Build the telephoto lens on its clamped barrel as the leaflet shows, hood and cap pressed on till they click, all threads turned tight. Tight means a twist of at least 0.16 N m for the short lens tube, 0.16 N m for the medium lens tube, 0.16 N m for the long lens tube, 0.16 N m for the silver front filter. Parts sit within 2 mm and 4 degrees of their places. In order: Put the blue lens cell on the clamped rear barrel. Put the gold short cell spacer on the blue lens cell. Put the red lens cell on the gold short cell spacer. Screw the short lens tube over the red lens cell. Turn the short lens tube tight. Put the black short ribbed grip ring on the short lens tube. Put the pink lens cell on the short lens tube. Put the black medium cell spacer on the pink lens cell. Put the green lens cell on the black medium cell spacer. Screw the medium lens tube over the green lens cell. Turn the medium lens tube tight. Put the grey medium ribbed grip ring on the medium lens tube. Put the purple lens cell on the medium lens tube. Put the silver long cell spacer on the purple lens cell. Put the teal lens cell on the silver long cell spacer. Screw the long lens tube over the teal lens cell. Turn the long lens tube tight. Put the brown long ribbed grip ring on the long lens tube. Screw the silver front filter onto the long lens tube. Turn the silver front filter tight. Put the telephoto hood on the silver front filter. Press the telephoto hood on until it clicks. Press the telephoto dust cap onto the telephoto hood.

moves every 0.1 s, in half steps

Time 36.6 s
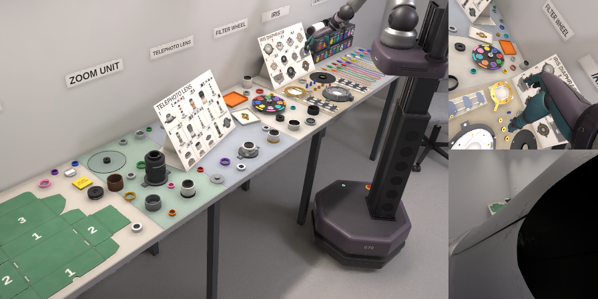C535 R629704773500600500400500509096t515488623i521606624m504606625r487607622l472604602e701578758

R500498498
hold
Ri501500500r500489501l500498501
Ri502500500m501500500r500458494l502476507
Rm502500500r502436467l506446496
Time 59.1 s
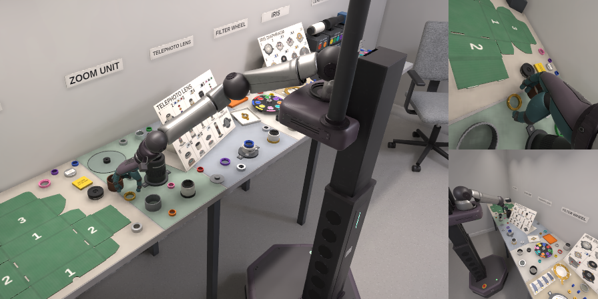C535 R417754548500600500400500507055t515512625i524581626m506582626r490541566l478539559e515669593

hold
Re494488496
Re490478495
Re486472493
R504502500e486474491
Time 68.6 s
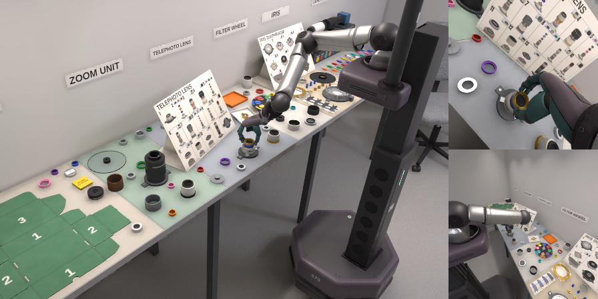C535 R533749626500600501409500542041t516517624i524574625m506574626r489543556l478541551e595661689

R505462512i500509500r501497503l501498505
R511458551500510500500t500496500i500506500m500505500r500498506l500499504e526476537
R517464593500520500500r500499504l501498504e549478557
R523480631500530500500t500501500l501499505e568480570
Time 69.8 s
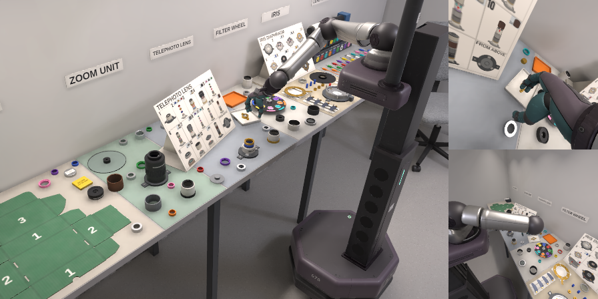C535 R543745684501600500438500578055t515512624i524582625m506582626r490540565l478539560e624653713

R529510662500538502500e563494523
R529510662500538502500e555494519
R529510662500538500500e545496514
R529508660500538500500e536500510
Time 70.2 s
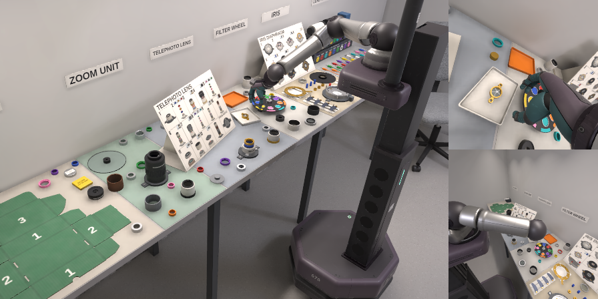C535 R547747711500600499456501590055t515512624i524582625m506582626r490540566l478539560e634652716

R529508660502538500500e526506505
R529508660502540500500e520506503
R529510660500538500500e510510501
R529510662500532500500e504514498
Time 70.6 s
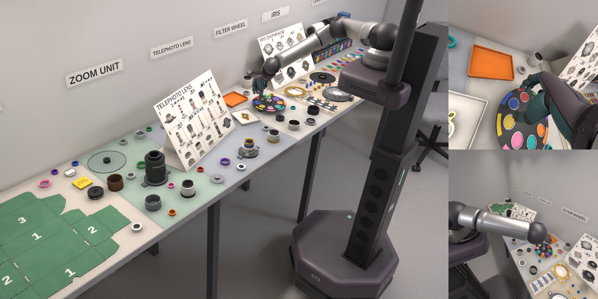C535 R552749737500600499477501597055t515512624i524582625m506582626r490540566l478539560e637653717

R529510660500526502500
R530508656502516502500
R528510644
R522514613
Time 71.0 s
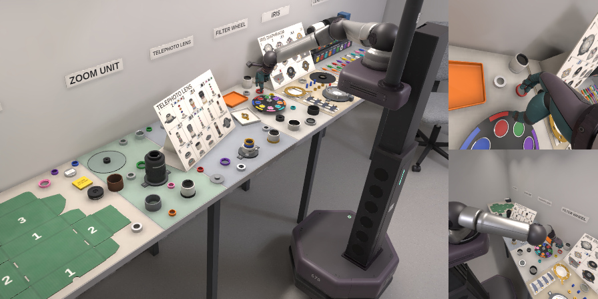C535 R556751763500600499488501599055t515512624i524582625m506582626r490540566l478539560e637655717

R514518577
R508518540
R505512518
R504506506
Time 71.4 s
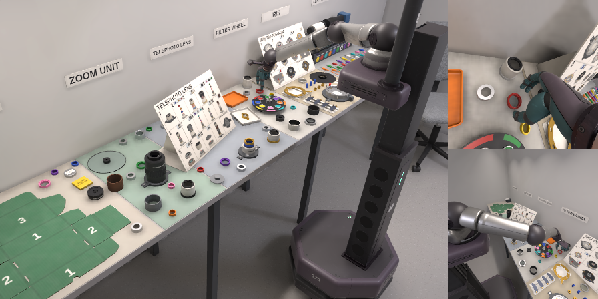C535 R558754773500600499488501599055t515512624i524582625m506582626r490540566l478539560e635658715

hold
hold
R500500498
hold
hold
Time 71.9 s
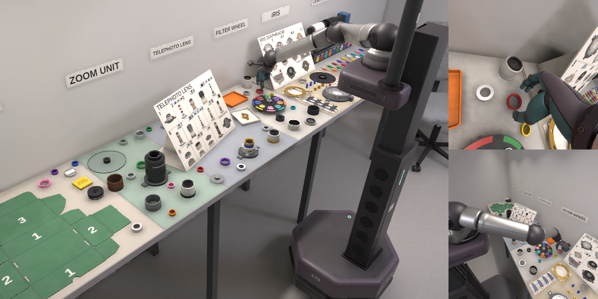C535 R558755773500600500488500599055t515512624i524582625m506582626r490540566l478539560e635658715

R500522500
R500544500
R500548500
R500534500
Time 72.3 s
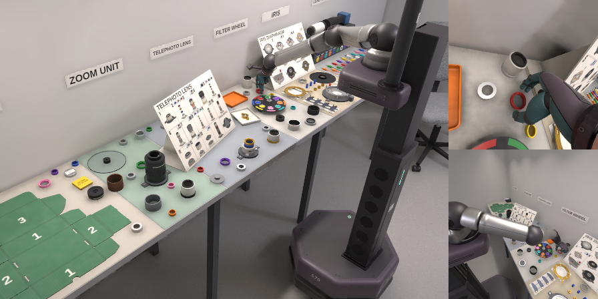C535 R558761774500600500488500599055t515512624i524582625m506582626r490540566l478539560e632662713

R500518498
R500506498
hold
Rm501500500
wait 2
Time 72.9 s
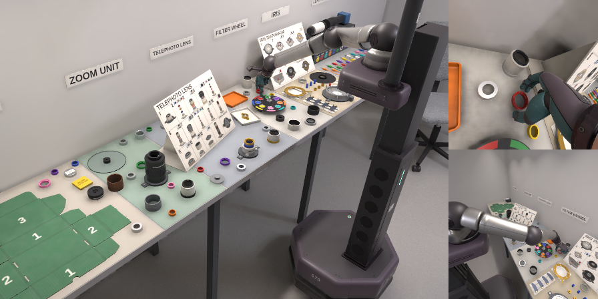C535 R558762774500600500488500599055t515512624i524582625m506582625r490540566l478539560e631663712

Rt500512500i500488500m500488500
hold
Rt500511500i500488500m500488500
Rt500503500i500499500m500498500
